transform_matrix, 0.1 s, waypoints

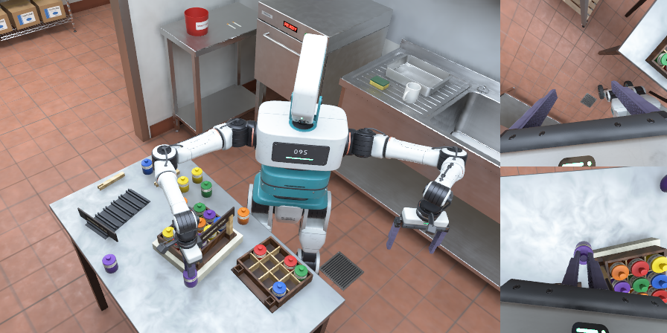R 532 -346 137, 0 -1 -100, -83 -56 0, 17. L 432 378 248, 0 0 -100, -1 -100 0, 128. Base. Camera 1325 -121 1406, -72 -4 -69, -9 100 4
right matrix: 0.555 -0.832 0.000 0.532 -0.832 -0.555 -0.005 -0.346 0.004 0.003 -1.000 0.137; gripper: 0.017
left matrix: 1.000 -0.008 0.001 0.432 -0.008 -1.000 -0.001 0.378 0.001 0.001 -1.000 0.248; gripper: 0.128
base: 0.000 0.000 0.000

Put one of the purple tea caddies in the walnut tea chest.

right matrix: 0.590 -0.807 -0.003 0.540 -0.807 -0.590 0.001 -0.231 -0.003 0.002 -1.000 0.149; gripper: 0.000
left matrix: 1.000 0.000 0.000 0.432 0.000 -1.000 0.000 0.379 0.000 0.000 -1.000 0.249
base: 0.000 0.000 0.001
